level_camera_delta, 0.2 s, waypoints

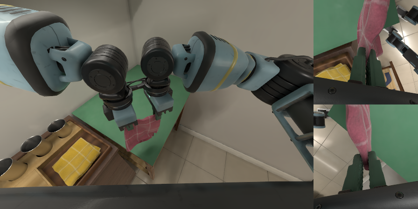R 1 315 224, 0 100 -1, -43 1 90, 11. L -93 315 180, 0 100 -1, 43 -1 -90, 4. Base. Camera 518, 0 75 66, 100 0 0

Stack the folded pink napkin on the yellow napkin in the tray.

R499500500500500500496 L499500500500500500502 B498502534
